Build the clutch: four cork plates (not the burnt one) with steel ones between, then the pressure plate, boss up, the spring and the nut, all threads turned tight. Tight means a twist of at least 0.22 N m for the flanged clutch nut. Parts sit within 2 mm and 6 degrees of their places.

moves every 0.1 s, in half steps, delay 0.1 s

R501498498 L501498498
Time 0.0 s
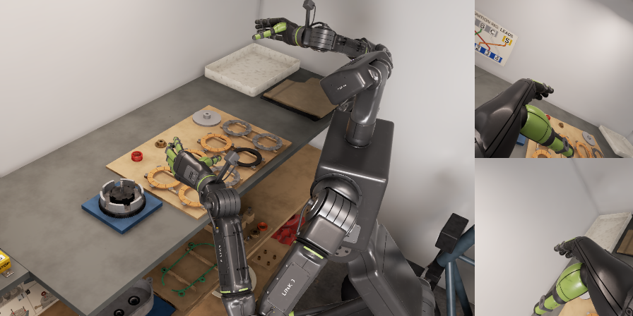C535 R531662655404526510511502599096t515488623i521606624m504606625r487607622l472604602e631683661 L491699538513523596595524481096t515512623i521394624m504394625r487393622l472396602e529749437

hold
Ri501500500r500489501l500498501
Ri502500500m501500500r500458494l502476507
Rm502500500r502436467l506446496 L498500499
Rm502500500r503448447l507438468
Ri501500500r502475456l504461454
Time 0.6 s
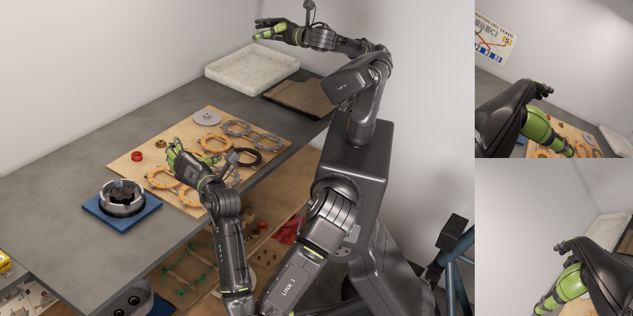C535 R531662655404526510511502599096t515488623i523605624m505606625r488564615l474579609e631683661 L491699538513524596595524481096t515512623i521394624m504394625r487393622l472396602e529749437

Rl502488462
hold
Rt500501500i500499500m500499500r500501495l501500494
R496504498503498497500t500512501i500485501m500488500
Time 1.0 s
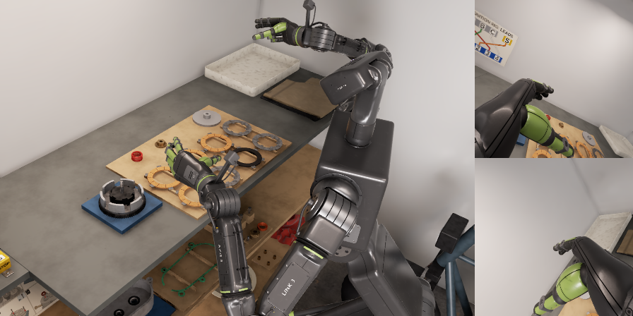C535 R531662655404526510511502599096t515488623i524605624m506606625r490539571l479539561e631683661 L491699538513523596595524481096t515512623i521394624m504394625r487393622l472396602e529749437

R491512501507496494500i500485501l500500499
R485522500509494489500t500515501i500487500m500488500
R480530502512490486500t500513500i500489500m500488500
R478536502516488483500t500513500i500488500m500488500e484536513
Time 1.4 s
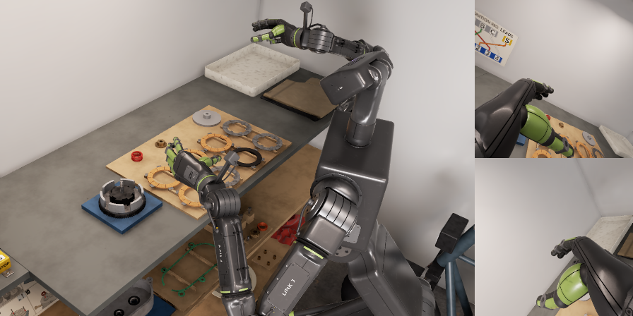C535 R529666655405532509508496600074t515502624i524589625m506593625r490540567l479539560e628687663 L491699538513523596595524481096t515512623i521394624m504394625r487393622l472396602e529749437

R476538501516488483500t500513500i500488500m500488500e488526508
R478538502516490483500t500512500i500488500m500488500e497508501 L501498498
R478538502516488483500t500510500i500488500m500488500e505502498
R480536502516488483500t500509500i500495500m500488500e506496496
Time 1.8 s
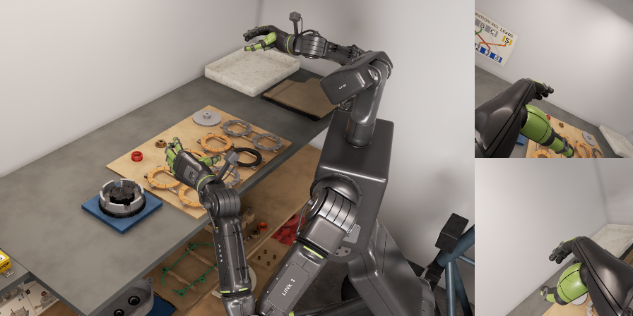C535 R524675656410543505497483599043t515518624i524574625m506578625r490540567l479539560e628691664 L491699538513523596595524481096t515512623i521394624m504394625r487393622l472396602e529749437

R478536502516490483500t500507500i500495500m500495500e500496500
R478536502516490481500t500503500m500495500e497498503
R476538501516488481500t500499500i500499500m500499500e490506504
R476538501516488483500t501506499i500496499m500495499r500500498l500500499e486516507
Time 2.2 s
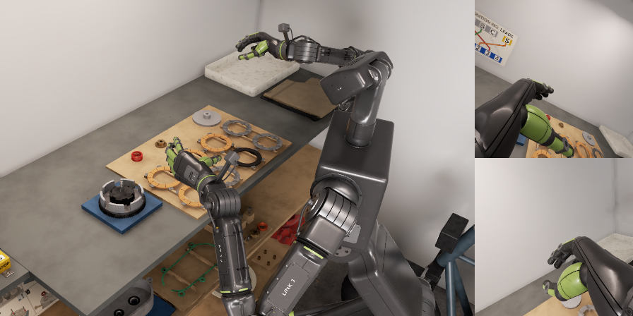C535 R519684657416554504486472595028t515525624i524568626m506569626r490540567l479539560e627691664 L491699538513523596595524481096t515512623i521394624m504394625r487393622l472396602e529749437

R478538502516488483500t500501500i500499500m500499500r500500499l501500500e482524508
R478538502516488483500t500508498i500496499m500496498r500500498l500500499e477530510
R476538501518488483500t499499500i500501500m500501500r500500501l500500501
R476536501518488483500
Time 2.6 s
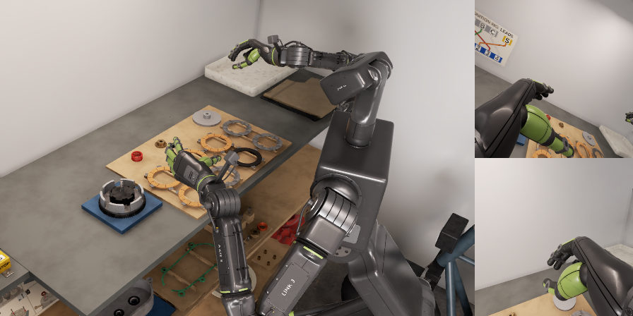C535 R514693657424565503473464589021t515529623i524565625m506565624r490540565l479539559e622697666 L491699538513524596595524481096t515512623i521394624m504394625r487393622l472396602e529749437

R477538499516490481500t500497501r500500501e464554509
R477536499516490483500e458558507
R476538501516490483500
R476538501516488483500
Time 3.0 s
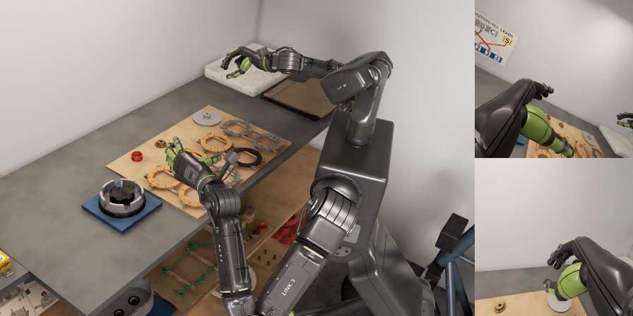C535 R509702658433574506461457582025t515527624i524567625m506567625r490540566l478539560e614707667 L491699538513524596595524481096t515512623i521394624m504394625r487393622l472396602e529749437

R478536500516488483500
R478538500516488483500
R477538499516490483500
R477538499516490483500
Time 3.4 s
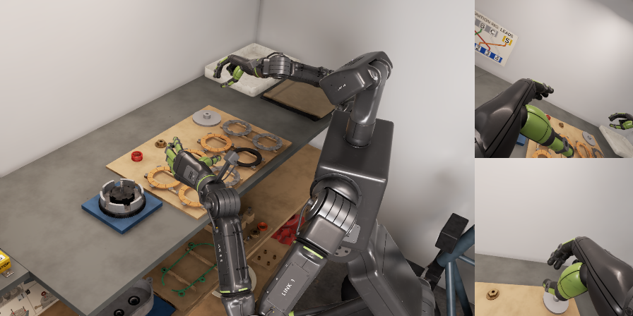C535 R504711658443581510448454572025t515527624i524567625m506567625r490540566l478539560e608713667 L491699538513524596595524481096t515512623i521394624m504394625r487393622l472396602e529749437

R477536499518488483500
R478538500516488483500
R478538500516488483500
R477538499516488483500
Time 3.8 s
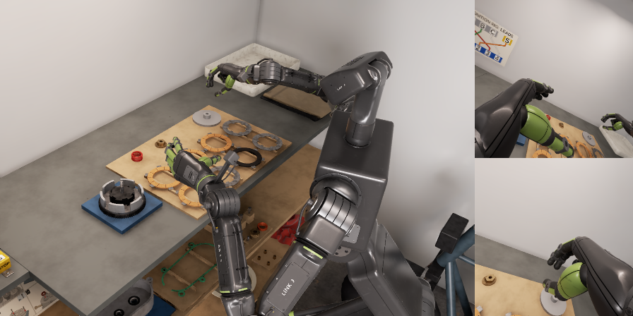C535 R499720659453587516436454562025t515527624i524567625m506567625r490540566l478539560e603718666 L491699538513524596595524481096t515512623i521394624m504394625r487393622l472396602e529749437

R476538501518490483500
R480532501515490485500
R486524498512492487500
R494514498
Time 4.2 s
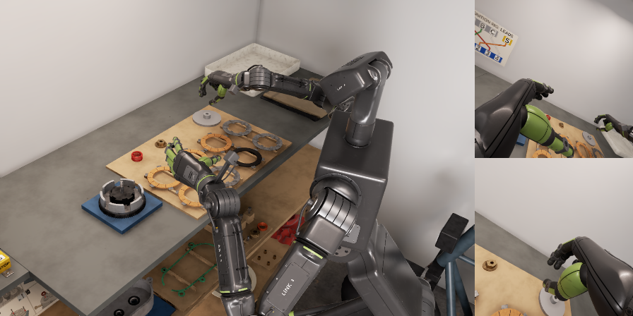C535 R495728659462590523426456551025t515527624i524567625m506567625r490540566l478539560e598722665 L491699538513523596595523481096t515512623i521394624m504394625r487393622l472396602e529749437

R499504497503498499500
hold
hold
hold
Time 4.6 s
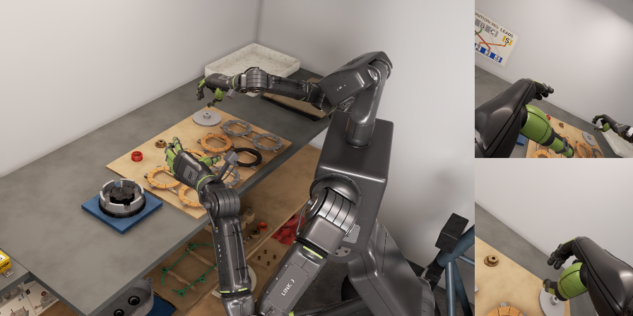C535 R494730659463590524424456549025t515527624i524567625m506567625r490540566l478539560e597722665 L491699538513523596595524481096t515512623i521394624m504394625r487393622l472396602e529749437

hold
R503496497
R503494497
hold
R503496499
hold
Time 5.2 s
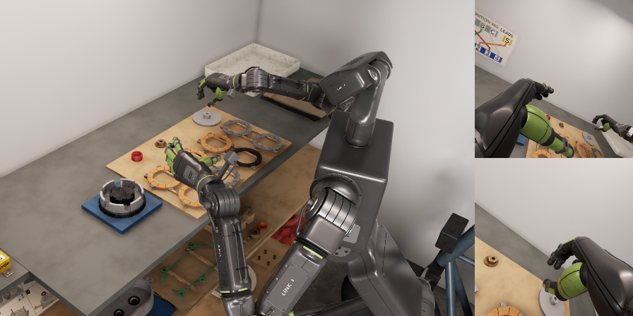C535 R494729659463590524425456549025t515527624i524567625m506567625r490540566l478539560e597722665 L491699538513523596595524481096t515512623i521394624m504394625r487393622l472396602e529749437

hold
B501502499
B502509496
B504518493
B507528489
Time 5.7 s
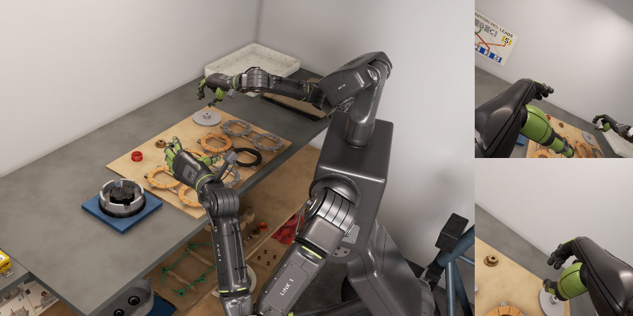C535 R494730658463590524425456550025t515527624i524567625m506567625r490540566l478539560e597722661 L490699537515524596595524480096t515512623i521394624m504394625r487393622l472396602e526749435

B510536486
B512544483
B513550481
B515555478
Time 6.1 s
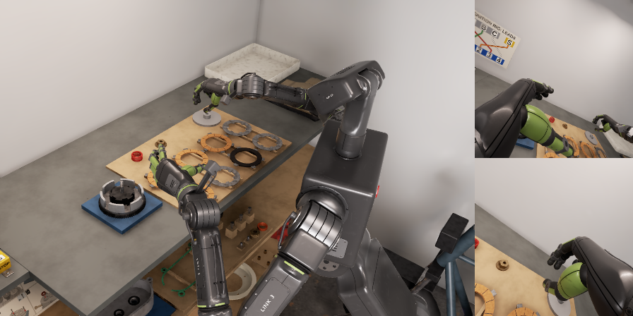C535 R490729646465590526428456553025t515527624i524567625m506567625r490540566l478539560e593722645 L479699525519523595594524475096t515512623i521394624m504394625r487393622l472396602e511749422

B516559476
B517563475
B518565474
B518566474
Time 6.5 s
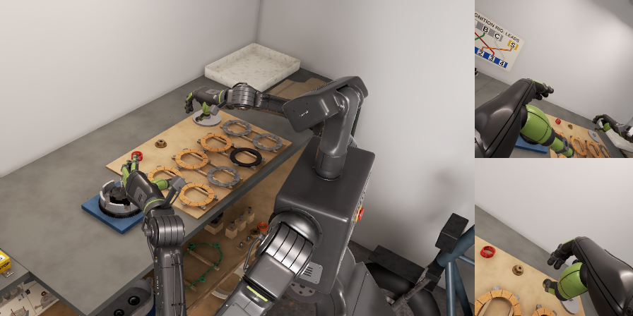C535 R484729630467590529432456559025t515527624i524567625m506567625r490540566l478539560e586722622 L464699510526524594592524468096t515512623i521394624m504394625r487393622l472396602e488749405

B518566474
B517564475
B516561476
B515557477
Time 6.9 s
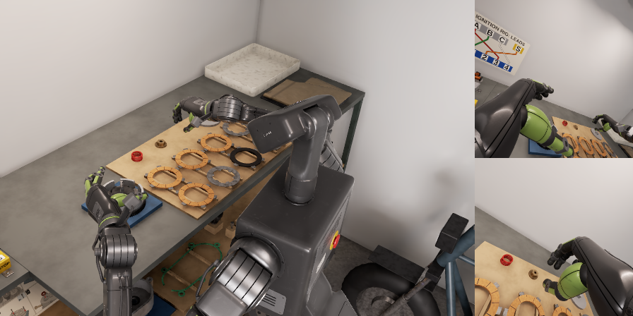C535 R475729614469590531436456564025t515527624i524567625m506567625r490540566l478539560e577722598 L446700496534523591589523461096t515512623i521394624m504394625r487393622l472396602e462749390

B514552479
B512545482
B510538485
B508530488
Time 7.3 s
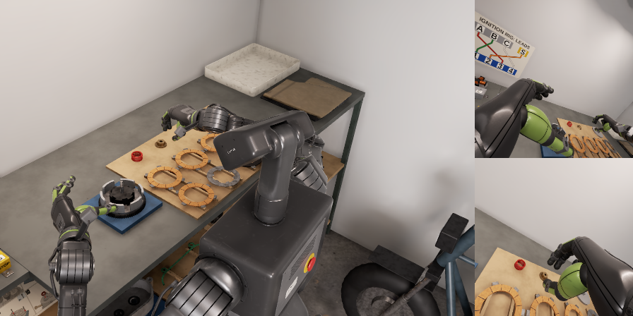C535 R468729602471590533440456567025t515527624i524567625m506567625r490540566l478539560e570722581 L433700486539523589587523456096t515512623i521394624m504394625r487393622l472396602e443749380

B506522491
B503513495
hold
hold
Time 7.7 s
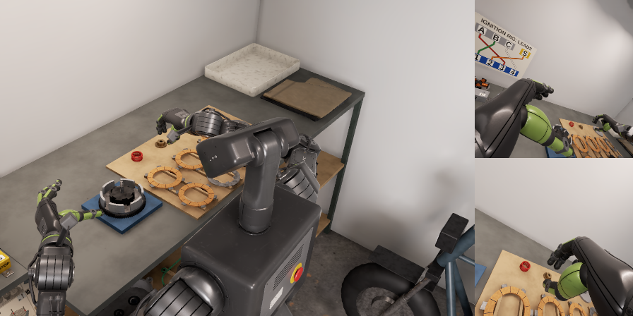C535 R466729599472590534441456568025t515527624i524567625m506567625r490540566l478539560e568722575 L429700484540523588586523455096t515512623i521394624m504394625r487393622l472396602e437749377

hold
hold
hold
hold
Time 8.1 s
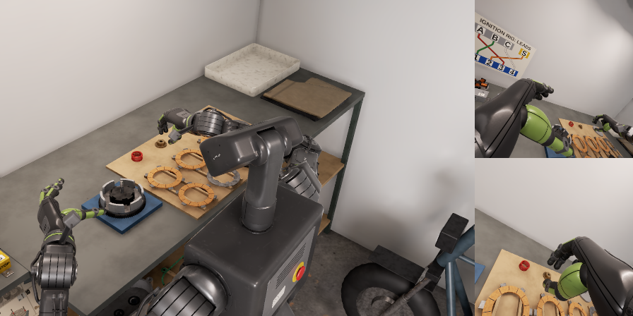C535 R467729600472590533441456568025t515527624i524567625m506567625r490540566l478539560e567722576 L429699484540523588586524455096t515512623i521394624m504394625r487393622l472396602e437749377

hold
hold
hold
R497504501497498497500
R494510504494496493500
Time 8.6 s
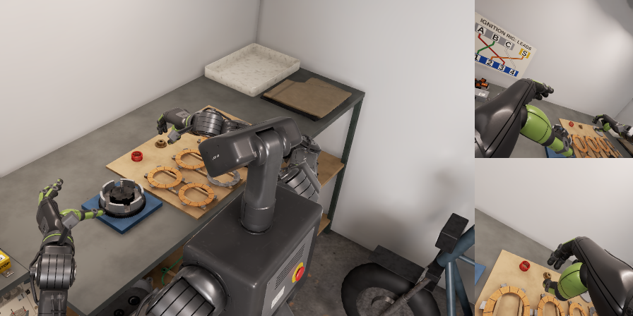C535 R467729600472590533441456568025t515527624i524567625m506567625r490540566l478539560e567722576 L429699484540523588586524455096t515512623i521394624m504394625r487393622l472396602e437749377

R488518508489492489500
R485526511485488485500
R481534514482486482500
R481534516480486479500
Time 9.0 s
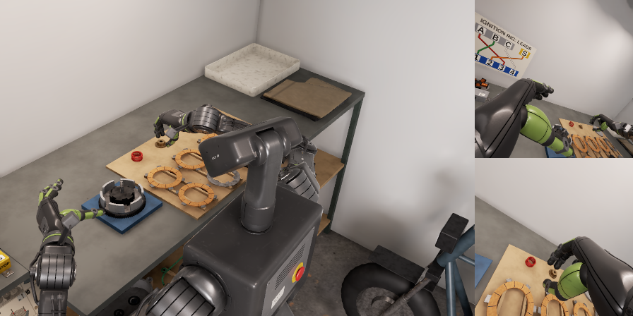C535 R464735602479595523433469567025t515527624i524567625m506567625r490540566l478539560e562723576 L429699484540523589586524455096t515512623i521394624m504394625r487393622l472396602e437749377

R479536515480486479500
R479538515482486482500
R481546514485488483500
R485550511488492487500
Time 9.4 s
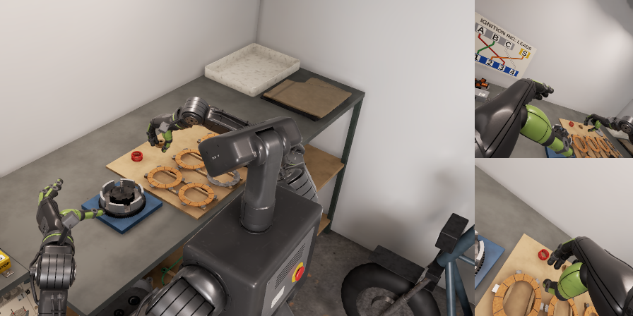C535 R460744605492599507423490563025t515527624i524567625m506567625r490540566l478539560e553724577 L429699484540524589586523455096t515512623i521394624m504394625r487393622l472396602e437749377

R491544505492496493500
R496532500
R500516500
hold
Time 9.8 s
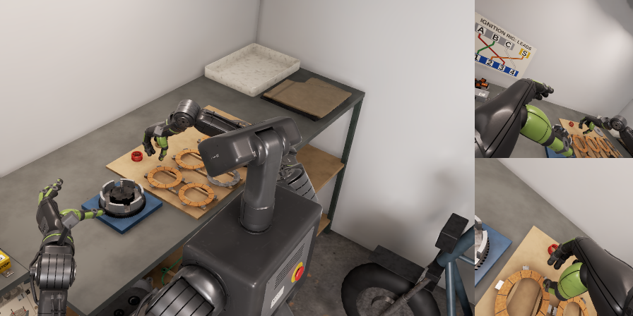C535 R458753606498600502420497561025t515527624i524567625m506567625r490540566l478539560e550726576 L429699484540523589586524455096t515512623i521394624m504394625r487393622l472396602e437749377

R501498498500500500500
R501496498
R501498498
R500510496
R498526495
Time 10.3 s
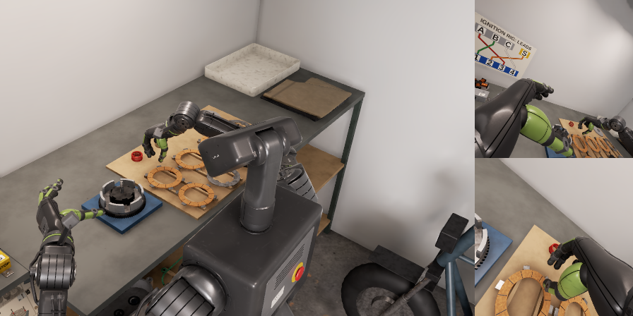C535 R458754606498600502420497561025t515527624i524567625m506567625r490540566l478539560e550727576 L429699484540523588586524455096t515512623i521394624m504394625r487393622l472396602e437749377

R497542492
R497550492
R499546493
R502534496
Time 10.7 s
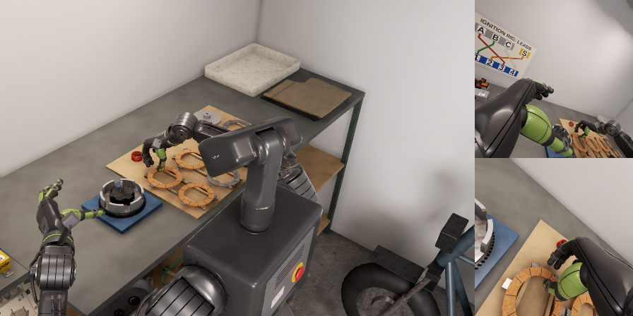C535 R457765605498600502420497561025t515527624i524567625m506567625r490540566l478539560e551731574 L429699484540523588586524455096t515512623i521394624m504394625r487393622l472396602e437749377

R501516498
hold
hold
Rt500505500i500497500m500496500
hold
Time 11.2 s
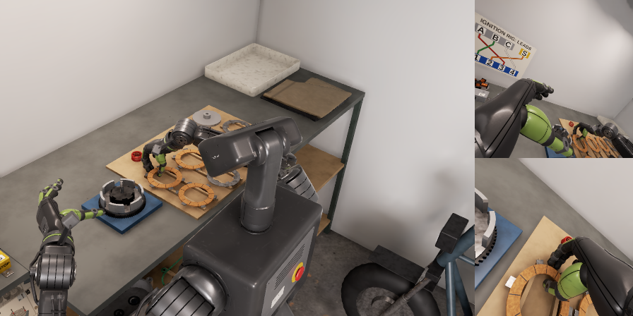C535 R457767605498600502420497561024t515527624i524566625m506566625r490540566l478539560e551732574 L429699484540523589586524455096t515512623i521394624m504394625r487393622l472396602e437749377

Rt500505500i500496500m500496500
Rt500504500i500496500m500496500
Rt500504500m500496500
Rt500504500i500496500m500495500
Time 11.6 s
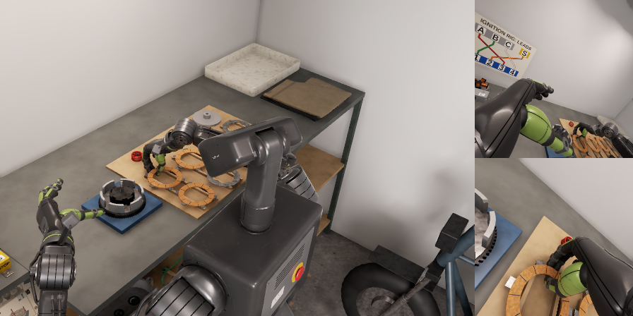C535 R457767605498600502420497561013t515533624i524561625m506561625r490540566l478539560e551732574 L429699484540523589586524455096t515512623i521394624m504394625r487393622l472396602e437749377

Rt500504500i500496500m500498500
Rt500499500i500496500m500501500
Rt500504499i500499500m500498499l501500499
Rt501511496i499497498m500494497r500500498l501500498
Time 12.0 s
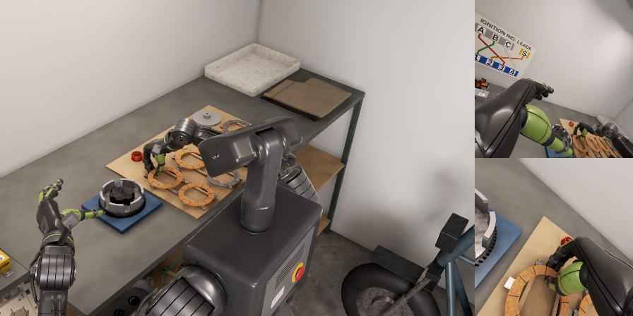C535 R457767605498600502420497561012t515533625i524559626m506561625r490540566l478539560e551732574 L429699484540523589586524455096t515512623i521394624m504394625r487393622l472396602e437749377

Rt502518494i499495498m500492497r500500497l501500497
Rt501513496i499495498m500494498r500500497
Rr500500497l501500497
Ri499494498r500500497
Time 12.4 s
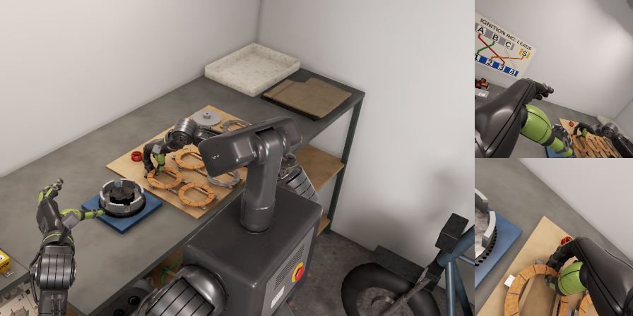C535 R457767605498600502420497561009t515535624i524560625m506560625r490540563l479539557e551732574 L429699484540523589586524455096t515512623i521394624m504394625r487393622l472396602e437749377

Rr500500497l501500498
Rr500500497l500500498
hold
Rr500501497l500500498
hold
R503494499
